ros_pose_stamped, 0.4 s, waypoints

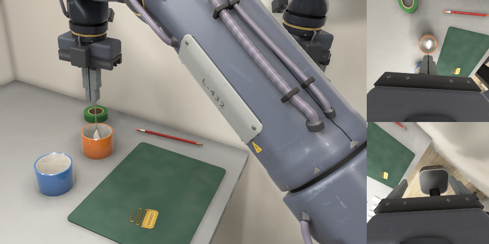R 442 62 211, 0 0 -100, 0 -100 0, 110. L 617 394 149, 0 0 -100, -58 -81 0, 1. Camera -31 448 486, 79 -32 -52, -32 -94 9
right_pose: {position: {x: 0.4417, y: 0.0617, z: 0.2108}, orientation: {x: 1.000, y: 0.000, z: -0.001, w: 0.001}}
right_gripper: {position: 0.1100}
left_pose: {position: {x: 0.6166, y: 0.3937, z: 0.1487}, orientation: {x: -0.952, y: 0.307, z: -0.001, w: 0.000}}
left_gripper: {position: 0.0012}

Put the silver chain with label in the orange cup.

right_pose: {position: {x: 0.4417, y: 0.0618, z: 0.2108}, orientation: {x: 1.000, y: 0.000, z: -0.001, w: 0.000}}
left_pose: {position: {x: 0.6189, y: 0.3915, z: 0.0950}, orientation: {x: -0.952, y: 0.307, z: -0.002, w: 0.001}}
left_gripper: {position: 0.0002}
